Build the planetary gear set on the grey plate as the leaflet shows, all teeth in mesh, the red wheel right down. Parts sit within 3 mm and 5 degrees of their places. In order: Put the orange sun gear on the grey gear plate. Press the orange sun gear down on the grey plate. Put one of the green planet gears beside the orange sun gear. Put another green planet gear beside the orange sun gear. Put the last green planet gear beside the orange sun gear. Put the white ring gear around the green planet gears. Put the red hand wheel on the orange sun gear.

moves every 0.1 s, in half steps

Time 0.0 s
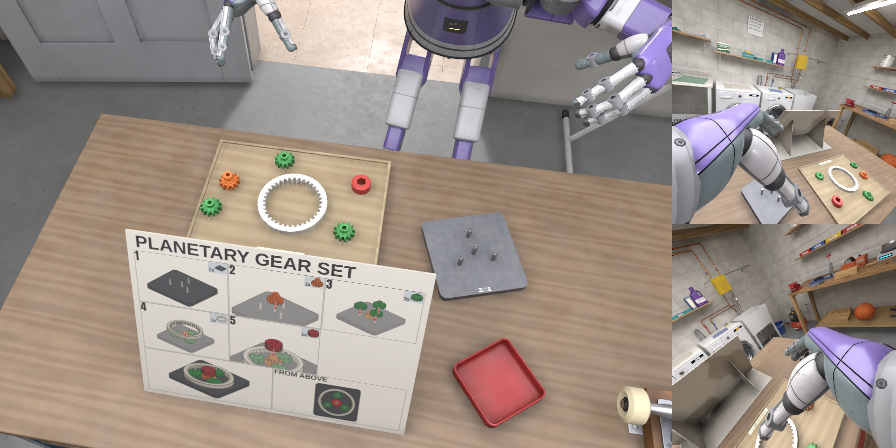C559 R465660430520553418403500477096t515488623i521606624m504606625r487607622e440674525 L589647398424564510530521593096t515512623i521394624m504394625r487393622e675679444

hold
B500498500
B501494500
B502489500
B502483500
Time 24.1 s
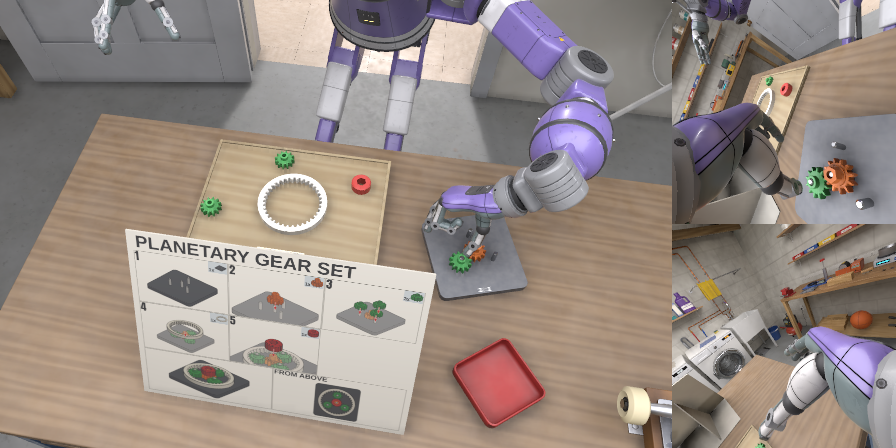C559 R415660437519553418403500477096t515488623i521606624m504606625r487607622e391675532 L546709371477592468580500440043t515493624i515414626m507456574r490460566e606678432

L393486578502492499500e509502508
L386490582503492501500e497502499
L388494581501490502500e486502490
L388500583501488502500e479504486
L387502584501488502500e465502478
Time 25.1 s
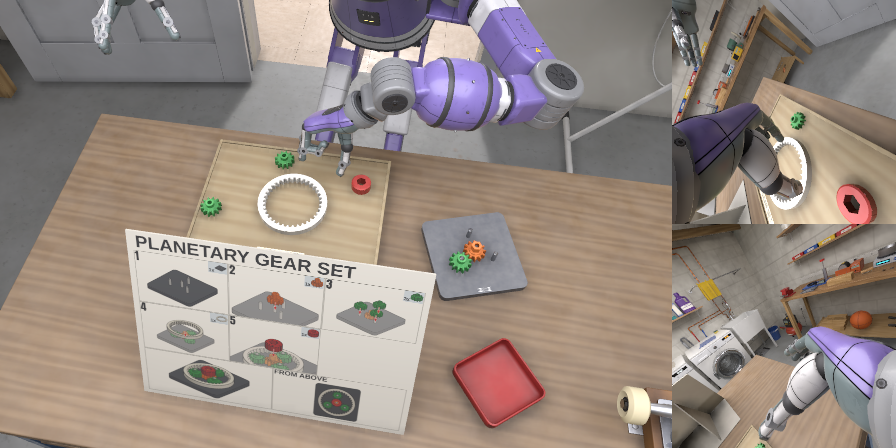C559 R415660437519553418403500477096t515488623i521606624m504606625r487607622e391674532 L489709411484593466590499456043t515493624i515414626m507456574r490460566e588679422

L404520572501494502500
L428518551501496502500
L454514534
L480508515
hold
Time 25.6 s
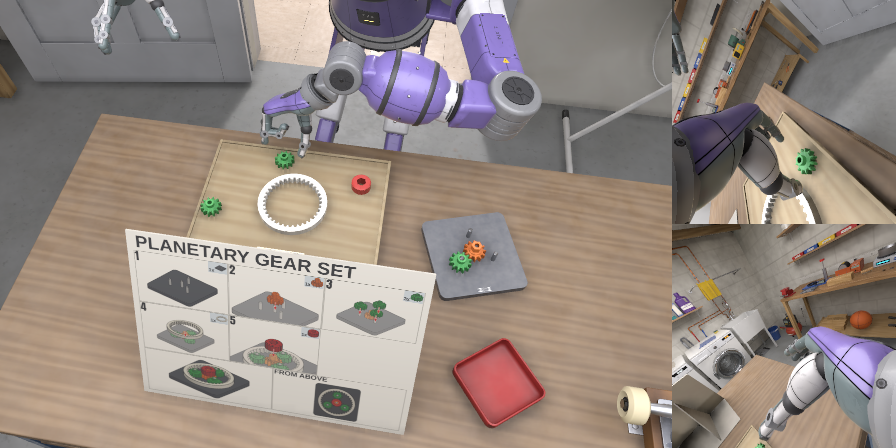C559 R415660437519553418403500477096t515488623i521606624m504606625r487607622e391674532 L472713424485593466591500459043t515493624i515414626m507456574r490460566e573681419

L500500500
hold
L500502500t500497500i500502500
L500514500500498500500t500495500i500504500
L500526500
L498532501t500496500i500504500
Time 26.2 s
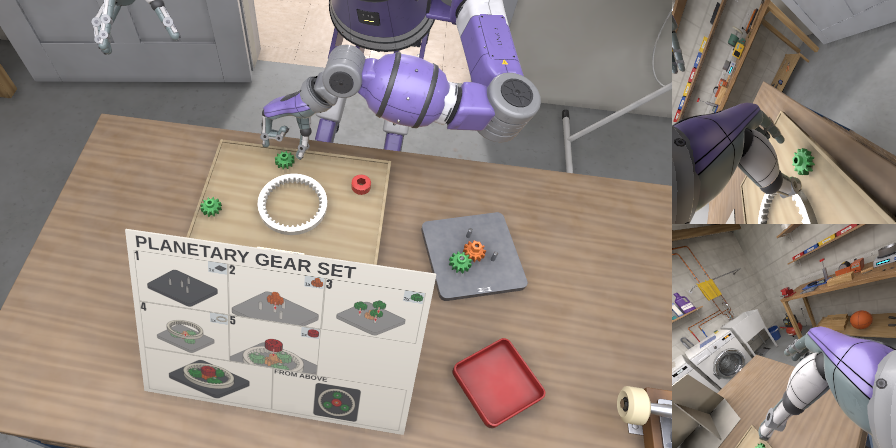C559 R415660437519553418403500477096t515488623i521606624m504606625r487607622e391675532 L472716424485593466592500460038t515489624i515417626m507456574r490460566e573683419

L498532501499498498500t500497500i500504500
L500526500t500497500i500504500
L500522500t500497500i500505500
L500514500t500496500i500505500
L500508500t500496500i500506500
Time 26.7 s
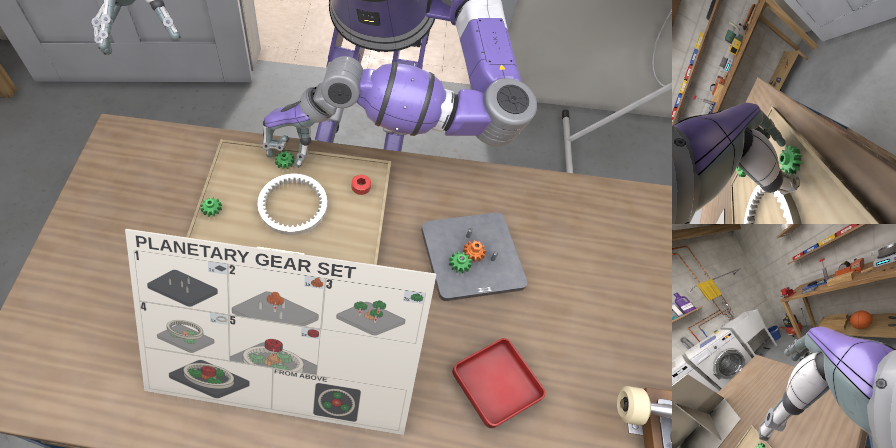C559 R415660437519553418403500477096t515488623i521606624m504606625r487607622e391675532 L472722424486593465592499461030t514484624i515423626m507456574r490460566e573686419

Lt500496500i500506500
L500502500t500496500i500506500
Lt500496500i500506500
Lt500496500i500506500
Lt501500500i500503499
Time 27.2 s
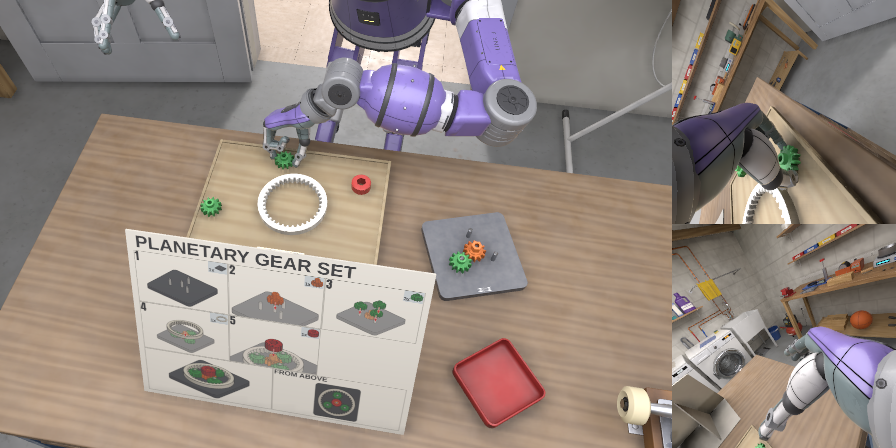C559 R415660437519553418403500477096t515488623i521606624m504606625r487607622e391675532 L472722424486593465592499461022t515480624i515431626m507456574r490460566e573686420

Lt501494499i501507498m500500499r500500499
L500498500t501488498i502512497m500500497r500500497
L500484500t501484497i502514497e503486497
L502466499m500500497r500500497e503476495
L507456496500498500500t501485497i502514496m500500497r500500497e507472496
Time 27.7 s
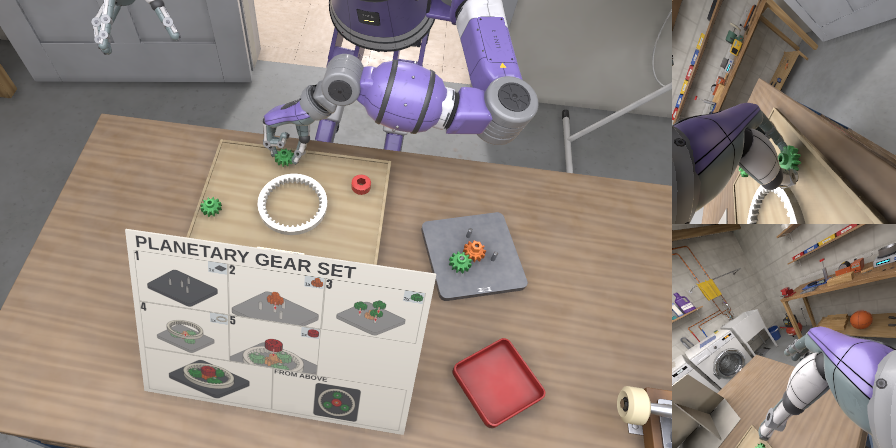C559 R415660437519553418403500477096t515488623i521606624m504606625r487607622e391675532 L472719424486593465592499461019t515479624i515433626m507456571r490460563e573684419

L520456489500494500500m500500497r500500497e518474498
L549460469500486500500m500500497r500500497e548476505
L577466453500476500500e572480514
L598474440500468500500m500500497r500499497e592482524
L611480434500460500500e600484534
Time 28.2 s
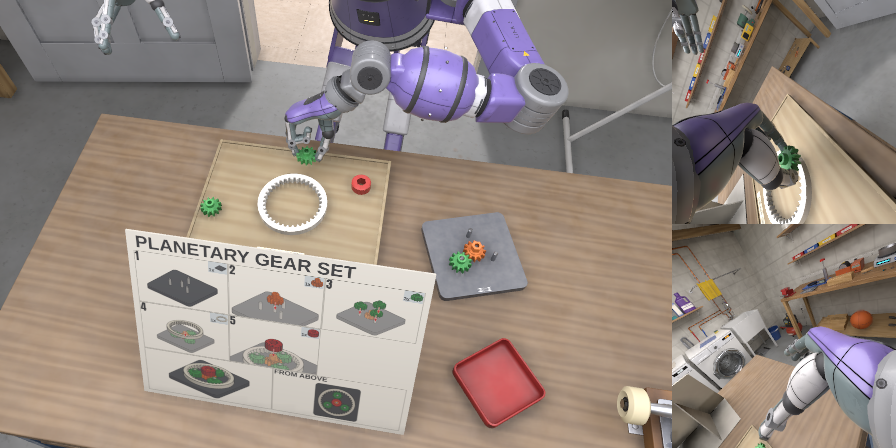C559 R415660437519553418403500477096t515488623i521606624m504606625r487607622e391675532 L487710415491593463597500475019t515479624i516433625m507456567r490460559e586678422

L614486431500454500500t501485497m500500497r500499498e594486541
L610490432500452500500e584488544
L611494429500448500500m500499497r500499499e576488546
L608496433499448498500
L606498433499448498500
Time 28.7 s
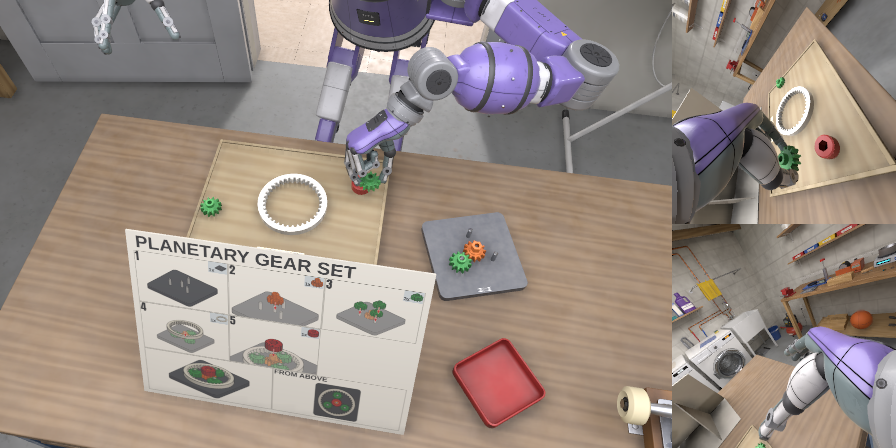C559 R415660437519553418403500477096t515488623i521606624m504606625r487607622e391675532 L516707397507593463598500519020t515479624i516433625m507455563r490458557e608675433

L608500433500448500500r500499499
L610502432500448500500
L611504429499450498500
L615506426499452498500
L611510429500456500500e526492529
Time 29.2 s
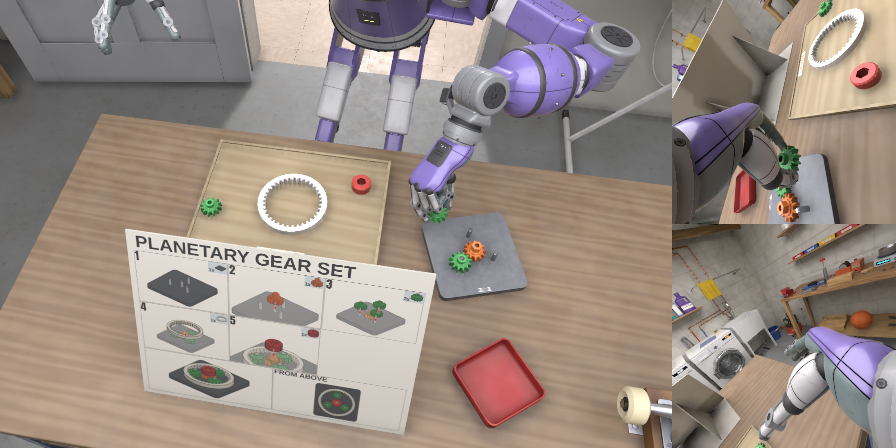C559 R415660437519553418403500477096t515488623i521606624m504606625r487607622e391675532 L546708380522593470580500559020t515479624i516433625m507455563r490457556e619675443

L612514431500460500500e521492525
L596516441499470498500e517496520
L574516457499480498500
L548512472499488498500
L523508486
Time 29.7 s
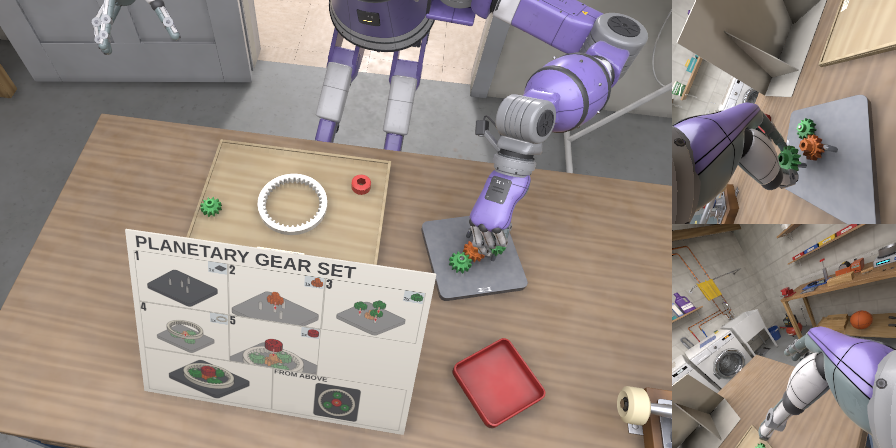C559 R415660437519553418403500477096t515488623i521606624m504606625r487607622e391675532 L568712367529593477563499577020t515479624i516433625m507455563r490457556e623674448

hold
hold
hold
L500500500498498501500
L499504498
L499506498500496500500
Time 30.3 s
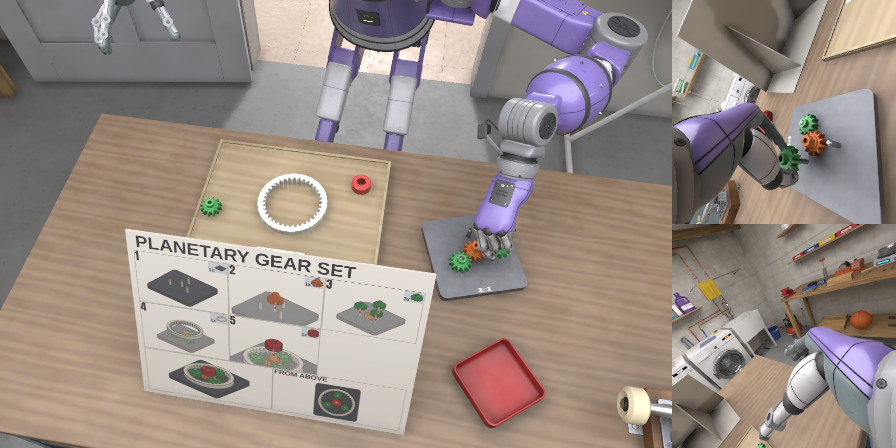C559 R415660437519553418403500477096t515488623i521606624m504606625r487607622e391674532 L569712366530593476562500578020t515479624i516433625m507455563r490457556e623674448

L497508499
L499508498500496500500
L500510500
L500512500
L500514500t502485497
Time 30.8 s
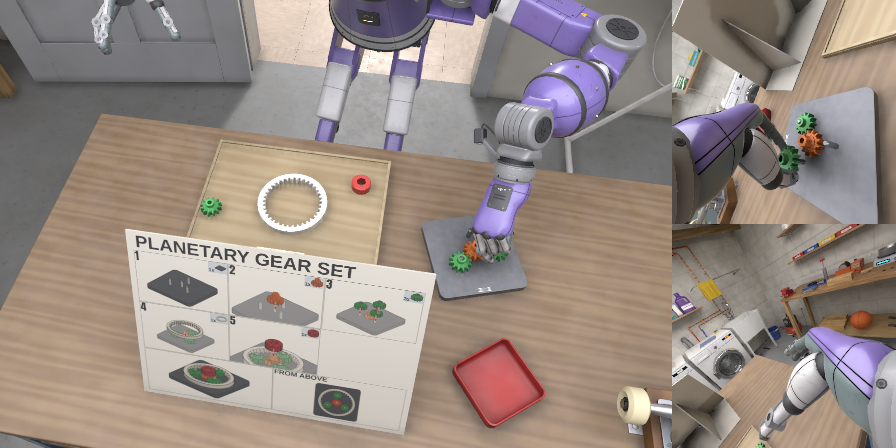C559 R415660437519553418403500477096t515488623i521606624m504606625r487607622e391674532 L569715366530593477560500580020t515479624i516433625m507455563r490457556e623675448

L500512500
L500512500
L500510500
L500512500
L500512500
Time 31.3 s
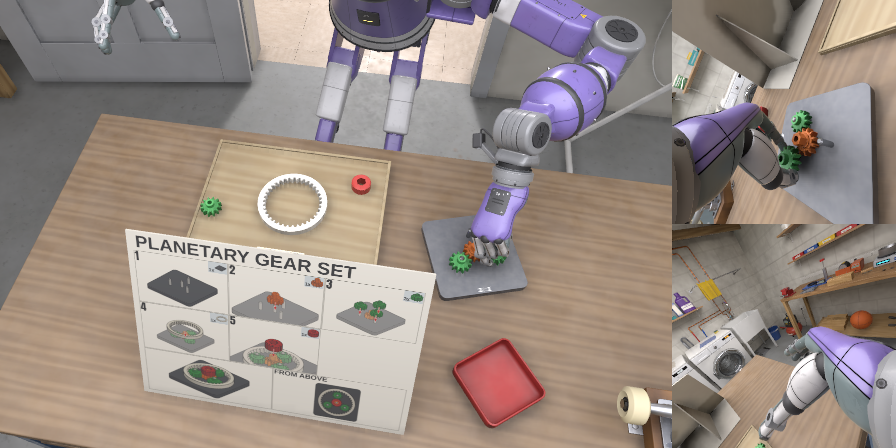C559 R415660437519553418403500477096t515488623i521606624m504606625r487607622e391675532 L569718366530593477560500580020t515479624i516433625m507455563r490457556e623675448

L500512500
L500512500
L500512500
L500508500
hold
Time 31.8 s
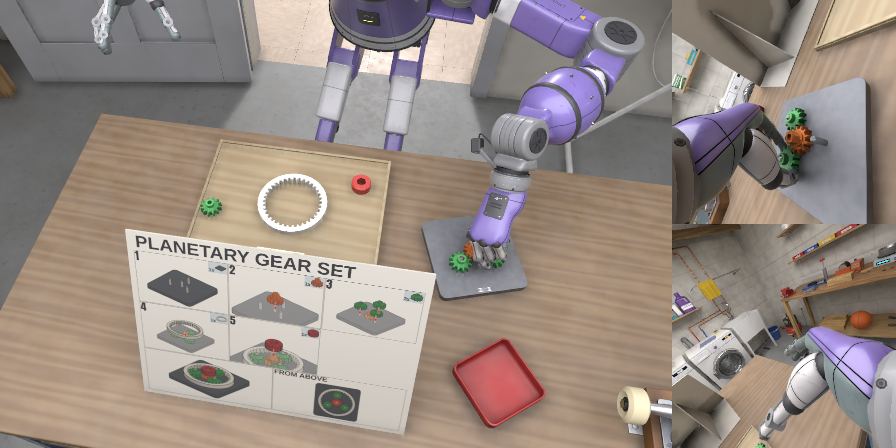C559 R415660437519553418403500477096t515488623i521606624m504606625r487607622e391675532 L569721366530593477560500580020t515479624i516433625m507455563r490457556e623676448

hold
Lt501492499i500507499
L500500500t501500500i500501500
Lt500501500i500499500
Lt500502500i501499500
L500500500t500502500i500498500
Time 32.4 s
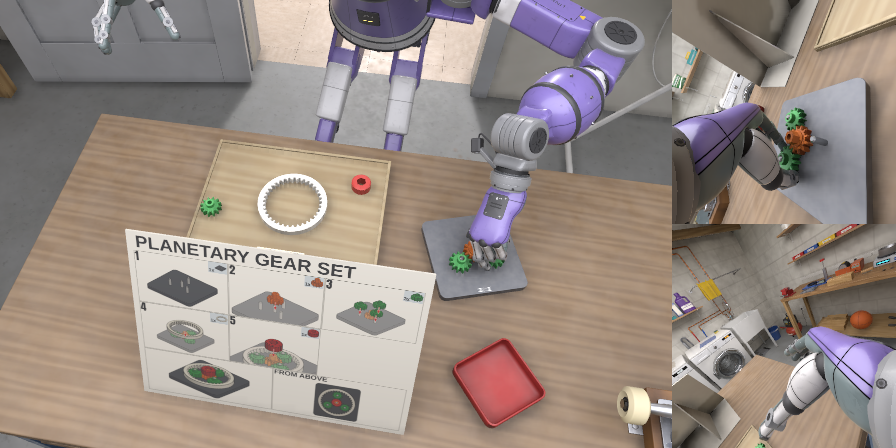C559 R415660437519553418403500477096t515488623i521606624m504606625r487607622e391675532 L569721366530593477560500580023t515481624i515431626m507455563r490457556e623676448

Lt500503500i500498500
Lt500504500i500493500m500501504r500501504
Lt500502500m500502507r500503506
Lt500499500i500496500m499501508r500502508
L500496500t500499500i499498500m499500507
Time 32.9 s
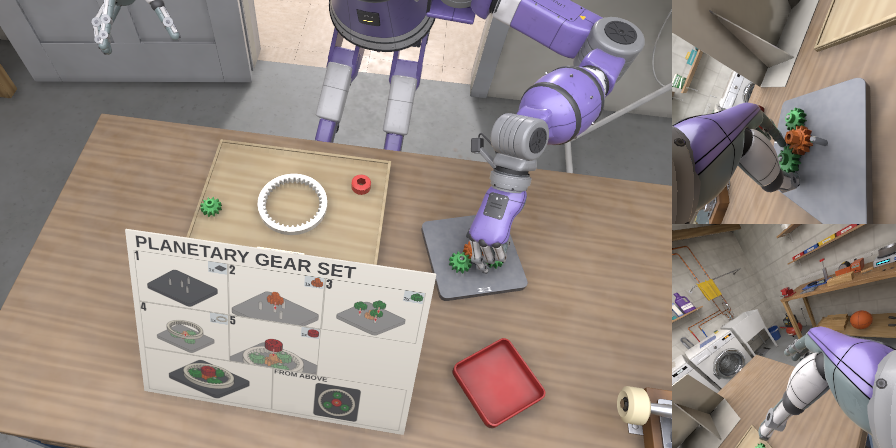C559 R415660437519553418403500477096t515488623i521606624m504606625r487607622e391675532 L569720366530593477560500580028t515484624i516424626m507457569r490460561e623676448

L500482500t500505500i499493500r500500504
L498466501t500510500i500490500m500500503
L491456503500504500500
L475458506500506500500r500500501
L439462514500512500500
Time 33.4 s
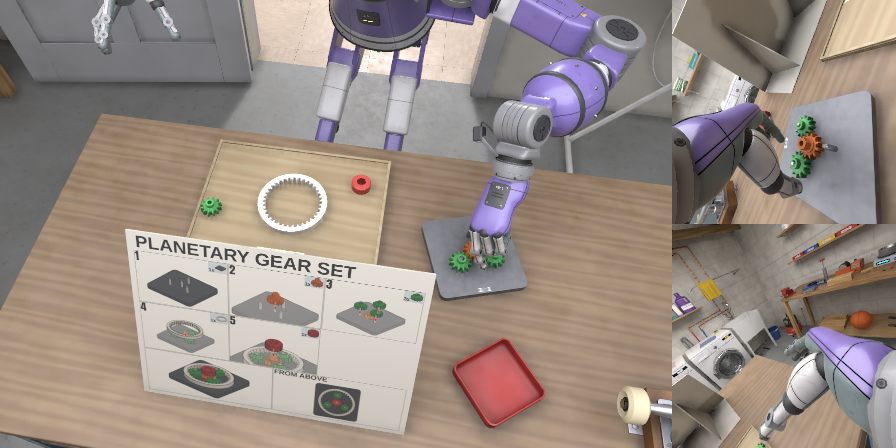C559 R415660437519553418403500477096t515488623i521606624m504606625r487607622e391674532 L567712366530593477562500579042t515492624i515415626m506456574r490460565e622675447

L402472522500520500500
L378480528500528500500e457498453
L369486531498534501500e450498451
L364490534498540501500e441500448
L366494534497542499500
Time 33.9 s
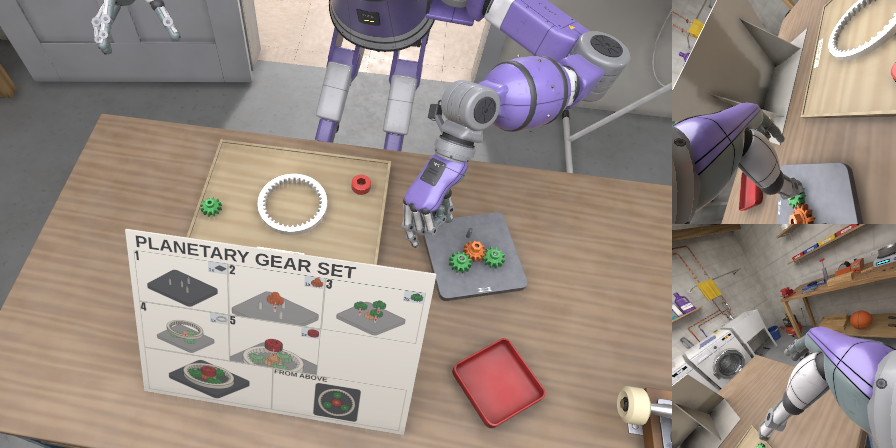C559 R415660437519553418403500477096t515488623i521606624m504606625r487607622e391675532 L537707373523592469580501560042t515493624i515414626m506456574r490460566e611675435

L366496534497544499500
L363498533498548501500
L365500532500548500500e420504457
L365502532498550501500e415500461
L368502533498548501500
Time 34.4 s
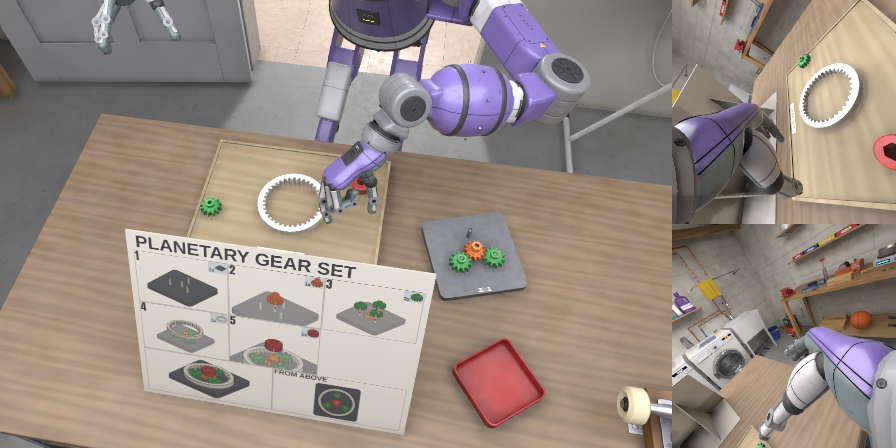C559 R415660437519553418403500477096t515488623i521606624m504606625r487607622e391675532 L501707381509592461597500522042t515493624i515414626m506456574r490460566e591676423

L368506533498548501500
L365506532498546501500
L365508532498544501500
L367510531498542501500e389502490
L369514531498538501500e386500498
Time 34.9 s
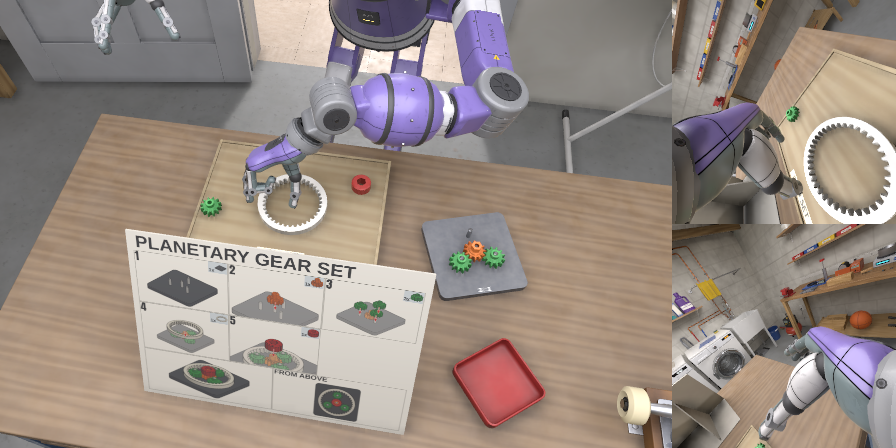C559 R415660437519553418403500477096t515488623i521606624m504606625r487607622e391675532 L466709389493591459598500482042t515493624i515414626m506456574r490460566e563678417

L373516529498532501500e382502507
L380518527499528503500e387506516
L411516519499518503500
L441514513499510503500
L474508504498504501500
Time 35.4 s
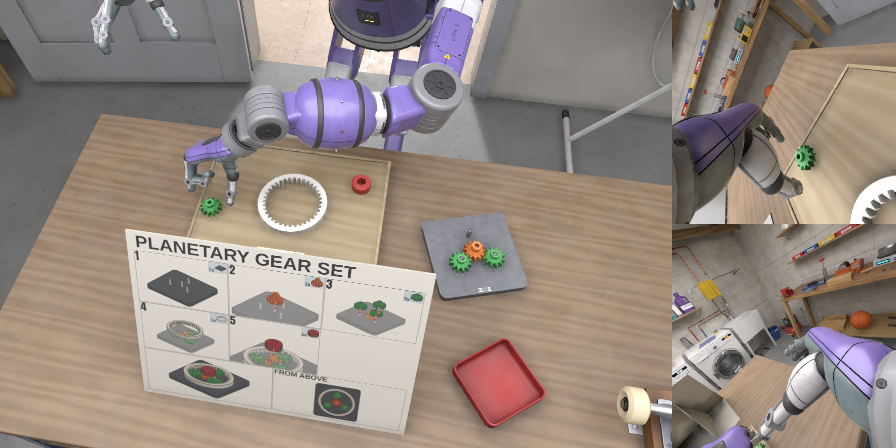C559 R415660437519553418403500477096t515488623i521606624m504606625r487607622e391675532 L439713395484591461592500462042t515493624i515414626m506456574r490460566e539678420

hold
hold
hold
L500500500
L500502500t500497500i500501500
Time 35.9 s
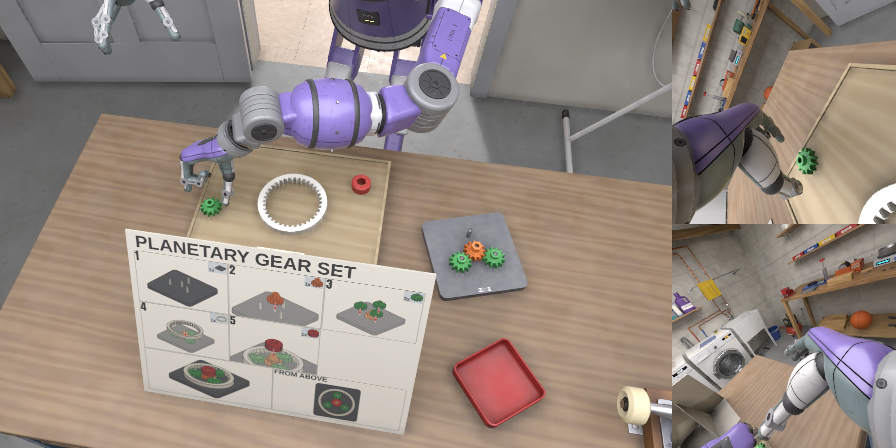C559 R415660437519553418403500477096t515488623i521606624m504606625r487607622e391675532 L438713395484591461592500461042t515493624i515414626m506456574r490460566e538679421

L500514500500502500500t500494500i500504500
L502526499
L501534497503502501500t500496500i500504500
L499532498t500497500i500504500
L500528500500502500500t500497500i500504500
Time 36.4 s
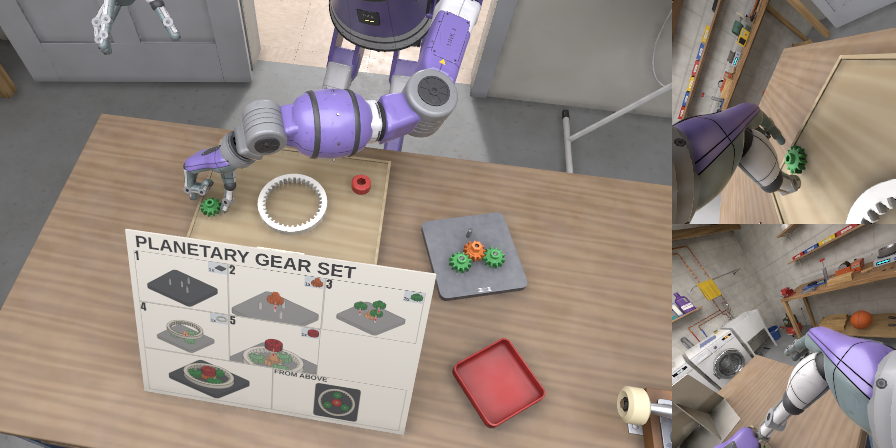C559 R415660437519553418403500477096t515488623i521606624m504606625r487607622e391675532 L438720395483591462592501460033t515486624i515420626m506456574r490460566e538682421

L499520503t500497500i500505500
L500512500t500496500i500505500
L500508500t500496500i500506500
L500504500t500496500i499506500
Lt500496500i500506500
